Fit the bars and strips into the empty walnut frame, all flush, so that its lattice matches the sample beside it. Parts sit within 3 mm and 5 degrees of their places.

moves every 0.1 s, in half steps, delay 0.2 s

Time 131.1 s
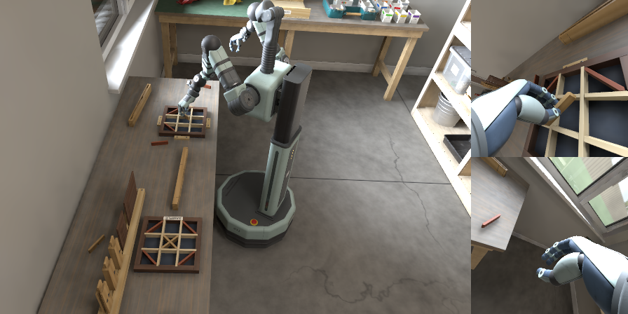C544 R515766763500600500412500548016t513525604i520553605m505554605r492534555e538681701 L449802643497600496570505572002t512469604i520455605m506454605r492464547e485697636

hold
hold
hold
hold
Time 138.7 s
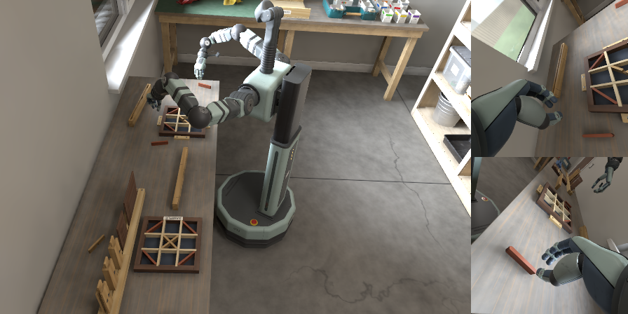C544 R465800736500600500466500406016t513525604i520553605m505554605r492534555e520723733 L421767606500600500566500425017t512476604i520446605m505446605r492466556e480723537

R506502498
R518516492500498500500
R529530486500496500500
R527540487500496500500
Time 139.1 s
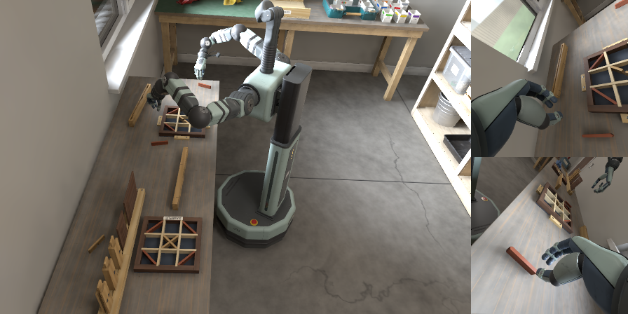C544 R466801736500600500466500406016t513525604i520553605m505554605r492534555e520723733 L422767606500600500566500425017t512476604i520446605m505446605r492466556e480723537

R520544491
R513538494500498500500
R506524498
hold
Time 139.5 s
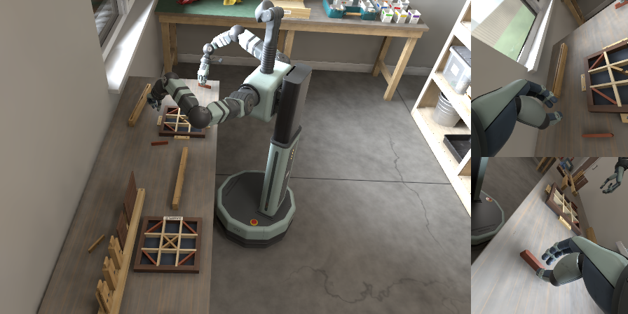C544 R470810733500600500468500405016t513525604i520553605m505554605r492534555e517724730 L422767606500600500566500425017t512476604i520446605m505446605r492466556e480723537

R503502501
Rt500499500
Rt500502500i500497500m500497500
R504498499t500504500i500496500m500496500
Ri500496500m500496500
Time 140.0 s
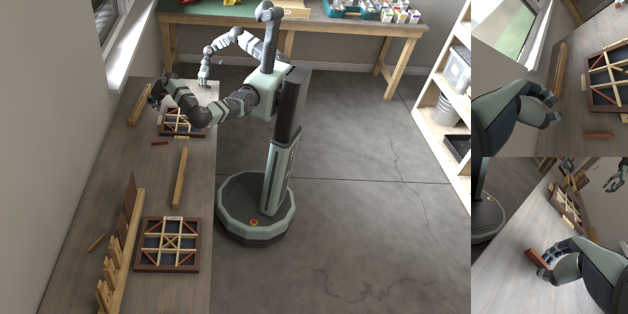C544 R470812733500600500469500405016t513525604i520553605m505554605r492534555e517726730 L422767606500600500566500425017t512476604i520446605m505446605r492466556e480723537

Rt500503500i500496500m500495500
Rt500503500i500496500m500496500
Rt500503500i500495500m500495500
Rt500499500i500495500m501500500
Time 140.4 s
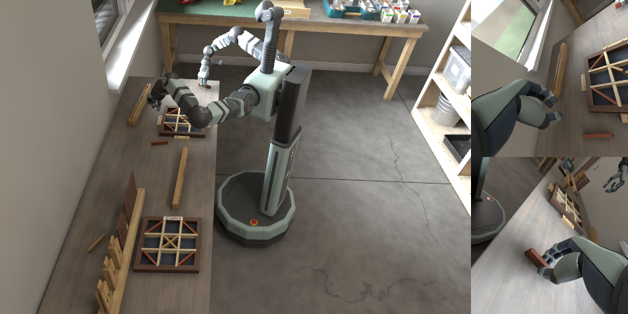C544 R471812733500600500469500405008t513528604i520549605m505549605r492534555e517726730 L422767606500600500566500425017t512476604i520446605m505446605r492466556e480723537

Rt500502499i500499499m500499499
Rt501508497i499498498m500497498r500500499
Rt501513496i499497498m499495498r500500497
hold
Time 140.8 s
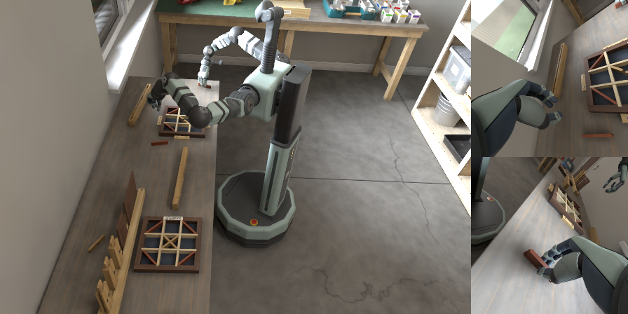C544 R471812733500600500469500405006t513527604i520545606m506547605r492534555e517726730 L422767606500600500566500425017t512476604i520446605m505446605r492466556e480723537

Rm499495498
Ri499494498r500500498
Rm500494497r500500498
Rr500500498
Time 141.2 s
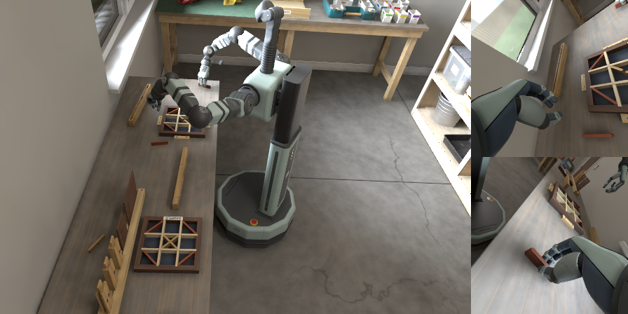C544 R471812733500600500469500405004t513531604i520547605m505547605r492534552e517726730 L422767606500600500566500425017t512476604i520446605m505446605r492466556e480723537

R502488499
R502472499r500500498
R502452493500502500500
R503434482498508501500
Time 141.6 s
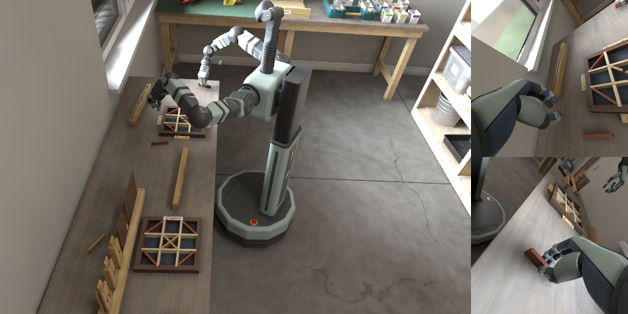C544 R470811733500600500469500405004t513530604i520546605m505546605r492534550e517725730 L422767606500600500566500425017t512476604i520446605m505446605r492466556e480723537

R500440454498512501500r500501499
R496458422498514501500
R496480403498516501500
R497492398498516501500r500501499
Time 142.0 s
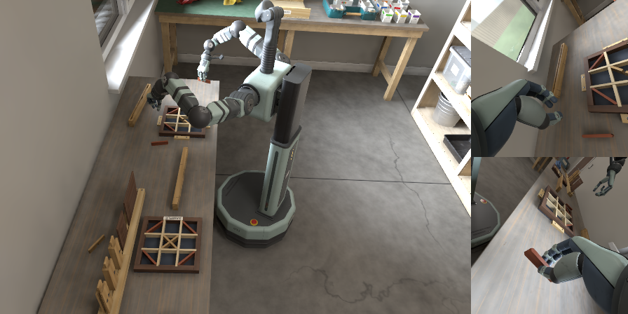C544 R470800728500600500464500407004t513530604i520546605m505546605r492534549e518714725 L422767606500600500566500425017t512476604i520446605m505446605r492466556e480723537

R497498398499514503500
R496498396499516503500e503464436
R496498396498516501500e516462457
R498498396498516501500e521466472
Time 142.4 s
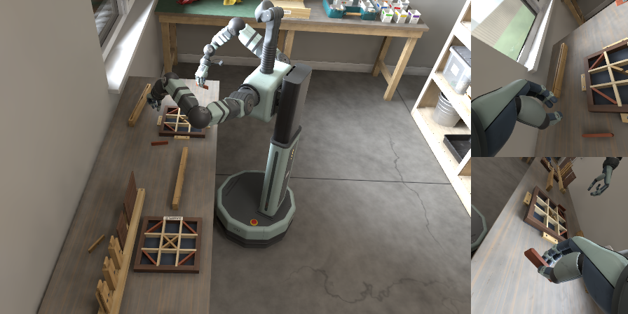C544 R469797706499600499453499412004t513530604i520546605m505546605r492535547e515704707 L422767606500600500566500425017t512476604i520446605m505446605r492466556e480723537

R496498396499516503500e519470479
R496496396499514503500e514478485
R498498400498514501500e510486491
R497500406498514501500e505496496
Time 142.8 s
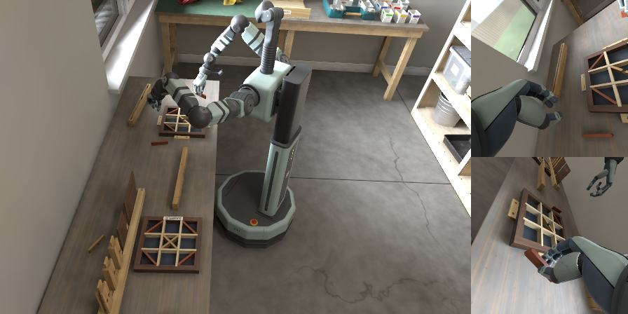C544 R468798684498600498443498418004t513530604i520546605m505546605r492536547e519696700 L422767606500600500566500425017t512476604i520446605m505446605r492466556e480723537

R498508421499512503500e496506499 L503498501
R498518442499510503500e485516500
R499524465498508501500e481522506
R502526487e483524512
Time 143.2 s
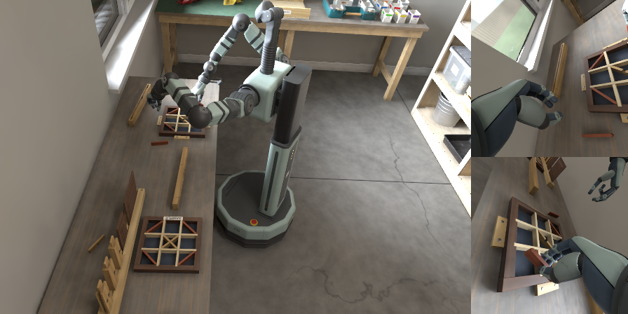C544 R467799663497600498435497424004t513530604i520546605m505546605r492536547e520694698 L422767606500600500566500425017t512476604i520446605m505446605r492466556e480723537

R504518499e488518510
R503506501501500502500e493508504
R503500501e496502501
Re498502501
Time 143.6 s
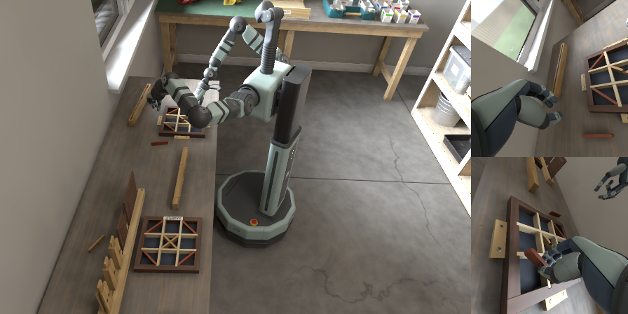C544 R467804659497600497432496427004t513530604i520546605m505546605r492536547e517699700 L421767606500600500566500425017t512476604i520446605m505446605r492466556e480723537

hold
hold
hold
R505502503505502503500
R506506506510502505500
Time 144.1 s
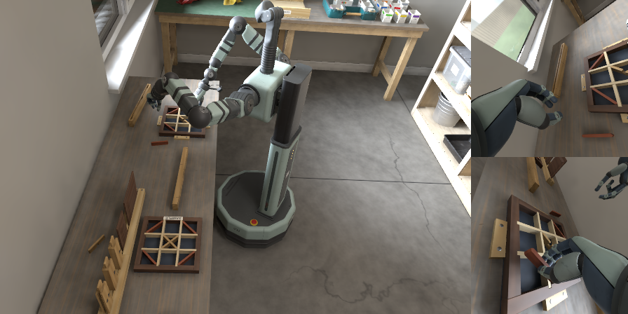C544 R467804659497600497432496427004t513530604i520546605m505546605r492536547e517699700 L422767606500600500566500425017t512476604i520446605m505446605r492466556e480723537

R506506505508502504500
R503506503e496506508
R503506501e495512518
R503508501e495514516
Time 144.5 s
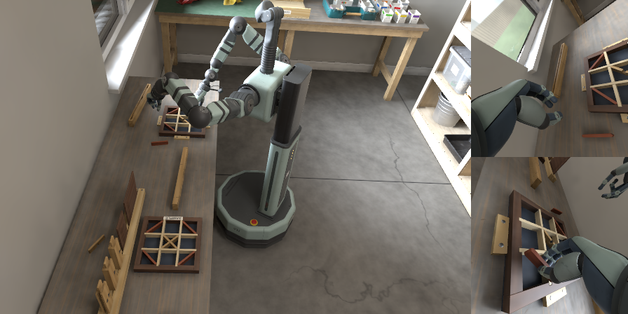C544 R467805659494600502431498428004t513530604i520546605m505546605r492536547e517698698 L422767606500600500566500425017t512476604i520446605m505446605r492466556e480723537

R504506499e494510508
R505502496e497504503
R504502499497500497500
R503502503493500492500
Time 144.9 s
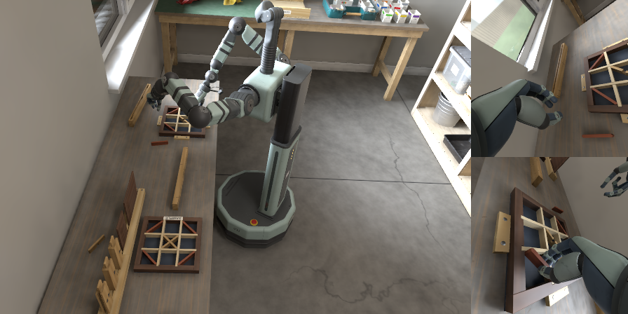C544 R467807660494600502431498428004t513530604i520546605m505546605r492536547e516700701 L422767606500600500566500425017t512476604i520446605m505446605r492466556e480723537

R501502504493500492500
R501502502
hold
R503500501
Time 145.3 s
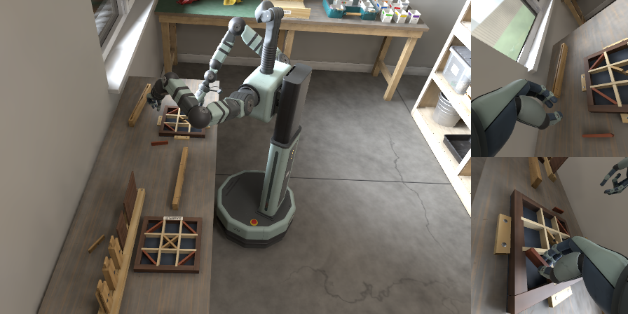C544 R467807659498600499431498428004t513530604i520546605m505546605r492536547e515701703 L422767606500600500566500425017t512476604i520446605m505446605r492466556e480723537

hold
hold
R503500501
R502504499
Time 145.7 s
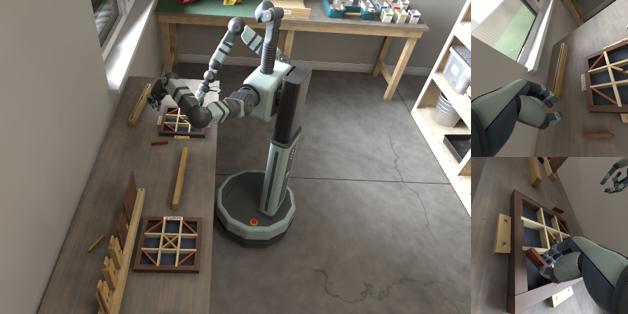C544 R467808659499600499431498428004t513530604i520546605m505546605r492536547e515702703 L422767606500600500566500425017t512476604i520446605m505446605r492466556e480723537

R502506499
R502508499
R503508501
R503510501
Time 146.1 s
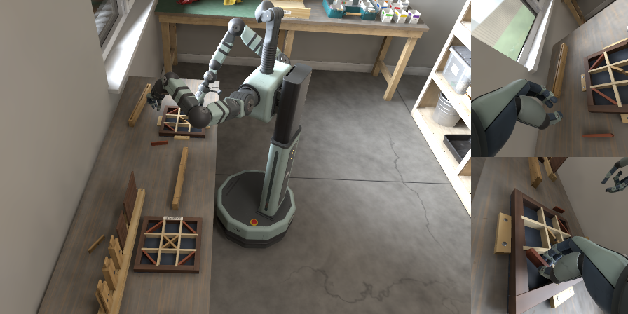C544 R467809659499600499431498428004t513530604i520546605m505546605r492536547e515703703 L422767606500600500566500425017t512476604i520446605m505446605r492466556e480723537

R503508501
R503508501
R502508499
hold
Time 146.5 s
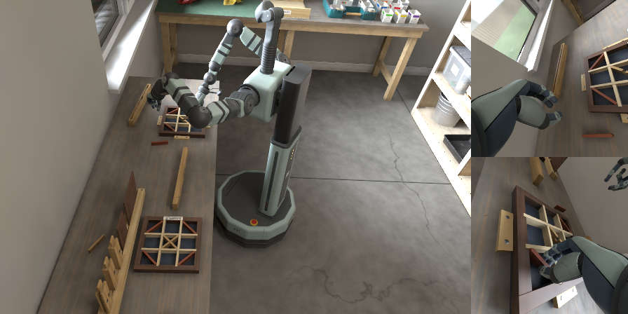C544 R467811659499600499431498428004t513530604i520546605m505546605r492536547e514704703 L422767606500600500566500425017t512476604i520446605m505446605r492466556e480723537

R503500501
hold
hold
Rt501507498i498495498m500497498
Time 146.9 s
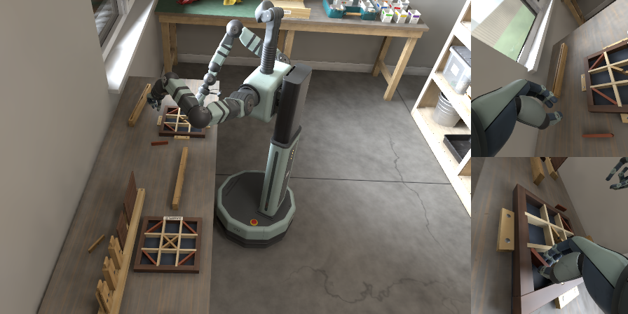C544 R467812659499600499431498428003t513530604i520546605m505546605r492536547e513705703 L422767606500600500566500425017t512476604i520446605m505446605r492466556e480723537

Rt500503499i499498499m500499499
Rt500499500i500501500m500501500
hold
Rt500499500i501501500m500501500
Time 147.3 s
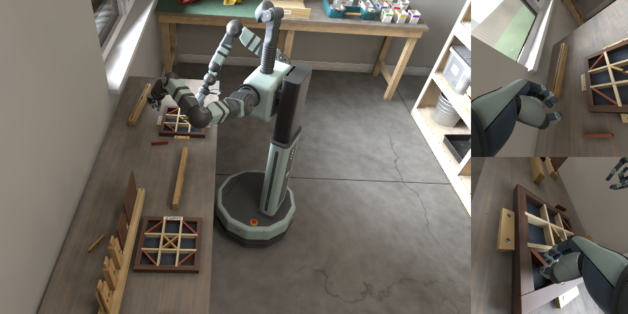C544 R467812659499600498431498428004t513530604i520546605m506547605r492536547e513705703 L422767606500600500566500425017t512476604i520446605m505446605r492466556e480723537

Ri500501500m500501500
Rt500497500i500503500m500503500
Rt500497500i500503500m500503500
Ri500504500m500504500r500499502
Rt500499500i500503500m500503500r500499504
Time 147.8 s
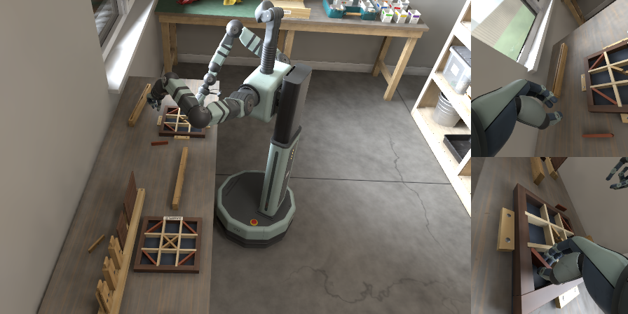C544 R467812660499600499431498428010t513527604i520549605m506549605r492536547e513705703 L422767606500600500566500425017t512476604i520446605m505446605r492466556e480723537

R502496499r500498505 L500498500
R502482499r500499505 L487502492497496497500
R504464501498502501500i500501500m500501500r500500504 L469506483494490494500e483486518
R507444510498508501500 L447510473491484490500e469484533
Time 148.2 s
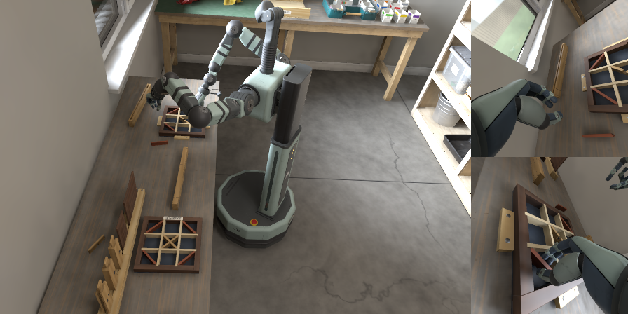C544 R467812659499600499431498428015t512525604i520553605m506553605r492534552e513705703 L421767606500600500566500425017t512476604i520446605m505446605r492466556e480723537

R512430524500516500500 L429516462489478485500
R522436550500520500500r500500501 L419516457486474483500
R532446574499522498500 L411516453486472483500
R537462589499522498500 L419516457486476483500
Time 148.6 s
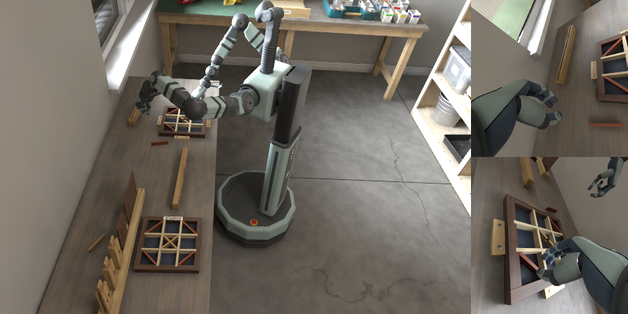C544 R468799663498600498425498434016t512525604i520553605m506554605r492534555e520696704 L408770598511599494575488436017t512476604i520446605m505446605r492466556e475718544

R539468595500522500500 L428514460487478485500
R540472594502522499500 L442510468491482490500
R540472592501522497500 L459506477494486494500
R540472592499524498500 L481502485
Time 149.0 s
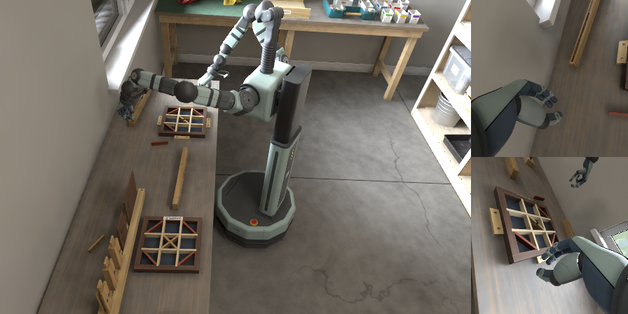C544 R476791682498600498415498448016t513525604i520554605m506554605r492534555e534687713 L391774589525596487583472452017t512476604i520446605m505446605r492466556e464711563

R540472592500524500500 L496498495498498501500
R542472594502522499500
R540472592502522499500
R538474593499524498500
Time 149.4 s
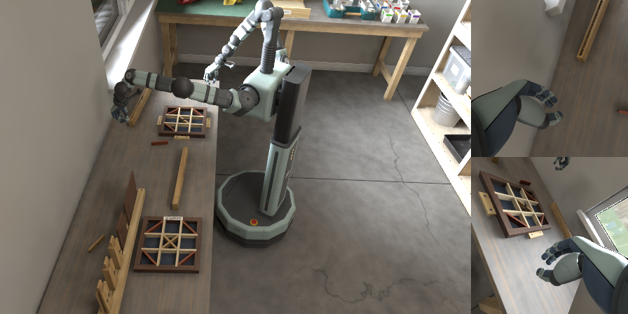C544 R484785703499600499407499463016t513525604i520554605m506554605r492534555e549683722 L387775587528595486584469456017t512476604i520446605m505446605r492466556e459712571

R539474595499522498500
R539472595502522499500
R538472593502522499500
R538474593501524497500e542498499
